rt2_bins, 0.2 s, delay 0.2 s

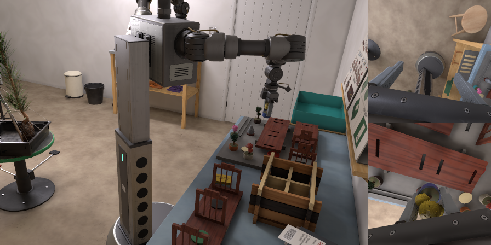R 511 -283 168, 0 0 -100, -44 -90 0, 43. L 360 360 425, 0 0 -100, 50 -87 0, 110. Base. Camera -638 -1288 732, 49 77 -40, 85 -52 4

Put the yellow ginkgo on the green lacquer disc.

0 123 108 136 127 129 99 178 128 128 128 128 128 128 0 128 128 128
